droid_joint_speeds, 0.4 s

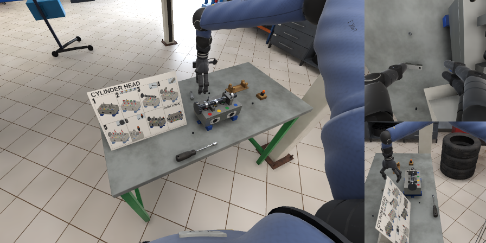R joints 104 32 -120 79 -72 17 -41, 894 -292 941, -4 0 -100, -100 5 4, 88, tips 0 -56 176, 15 54 178, -15 54 178. Torso joints 727. Base. Head -12 49. Camera 134 -22 1539, 64 -13 -76, -21 -98 0

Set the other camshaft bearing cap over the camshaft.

[-0.25, -0.23, 0.03, -0.40, 0.11, -0.01, 0.09, 0.42, 0.000, 0.000, 0.000, 0.000, 0.000, 0.000, 0.000, 0.000, 0.000, 0.000, 0.000, 0.000, 0.000, 0.00, 0.00]
